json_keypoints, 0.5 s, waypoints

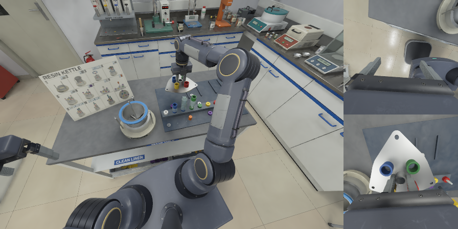R 560 -297 184, 0 0 -100, -16 -99 0, 30. L 271 339 286, 0 0 -100, 0 -100 0, 110. Base. Head -22 55. Camera 40 -28 658, 53 -21 -82, -37 -93 0
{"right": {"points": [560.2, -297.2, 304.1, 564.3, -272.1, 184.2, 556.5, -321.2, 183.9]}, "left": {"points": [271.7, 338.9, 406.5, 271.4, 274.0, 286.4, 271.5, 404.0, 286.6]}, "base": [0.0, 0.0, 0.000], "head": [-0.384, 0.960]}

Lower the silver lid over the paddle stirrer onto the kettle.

{"right": {"points": [540.7, -182.2, 352.9, 542.4, -172.1, 232.9, 539.1, -191.9, 232.9]}, "left": {"points": [271.3, 339.6, 406.3, 271.1, 274.5, 286.3, 271.1, 404.5, 286.2]}, "base": [0.1, 0.2, 0.000]}
